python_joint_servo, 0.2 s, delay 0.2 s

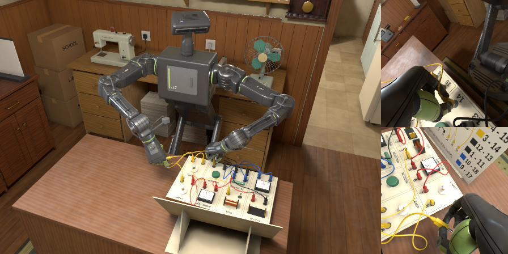R joints 92 12 -100 72 109 -61 27, 484 63 910, -54 9 -84, 71 59 -39, 1, tips 19 35 106, 19 56 108, 6 45 63, -10 43 56, -22 42 51. L joints 66 71 -79 108 117 -70 -79, 351 255 851, -2 -3 -100, 28 96 -3, 0, tips 15 -37 124, 16 -58 125, 7 -45 63, -10 -43 56, -22 -42 51. Torso joints 383. Base. Camera 1437 487 1827, -78 -25 -58, -32 95 1
right.servo_j([1.613, 0.214, -1.745, 1.258, 1.911, -1.060, 0.476])
right.gripper.move(0.001)
right.move_thumb(0.019, 0.035, 0.106)
right.move_index(0.019, 0.056, 0.108)
right.move_middle(0.006, 0.045, 0.063)
right.move_ring(-0.010, 0.043, 0.056)
right.move_little(-0.022, 0.042, 0.051)
left.servo_j([1.152, 1.236, -1.386, 1.877, 2.049, -1.229, -1.383])
left.gripper.move(0.000)
left.move_thumb(0.015, -0.037, 0.124)
left.move_index(0.016, -0.058, 0.125)
left.move_middle(0.007, -0.045, 0.063)
left.move_ring(-0.010, -0.043, 0.056)
left.move_little(-0.022, -0.042, 0.051)
torso.move(0.383)
base.move(0.000, 0.000, 0.000)

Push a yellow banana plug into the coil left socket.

right.servo_j([1.612, 0.211, -1.745, 1.253, 1.912, -1.061, 0.473])
right.gripper.move(0.000)
right.move_thumb(0.020, 0.047, 0.099)
right.move_index(0.021, 0.045, 0.101)
left.servo_j([1.122, 1.225, -1.397, 1.856, 2.036, -1.205, -1.411])
left.move_thumb(0.018, -0.060, 0.114)
left.move_index(0.020, -0.036, 0.115)
left.move_little(-0.022, -0.041, 0.051)
